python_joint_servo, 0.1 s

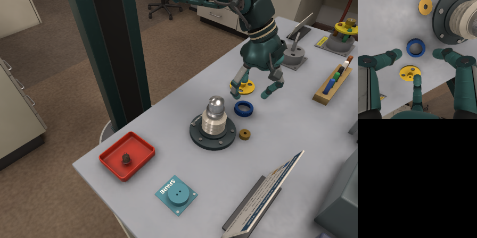R joints -9 23 74 11 -63 161, 556 88 86, -6 -3 -100, -90 -43 7, 67, tips 0 -42 152, 36 21 152, -36 21 153. Torso joints 836. Base. Camera 831 -360 516, -53 40 -74, 62 79 -2
arm.servo_j([-0.151, 0.408, 1.299, 0.190, -1.107, 2.814])
arm.gripper.move(0.067)
arm.move_thumb(0.000, -0.042, 0.152)
arm.move_index(0.036, 0.021, 0.152)
arm.move_middle(-0.036, 0.021, 0.153)
torso.move(0.836)
base.move(0.000, 0.000, 0.000)

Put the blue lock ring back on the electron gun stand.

arm.servo_j([-0.148, 0.415, 1.167, 0.216, -0.988, 2.767])
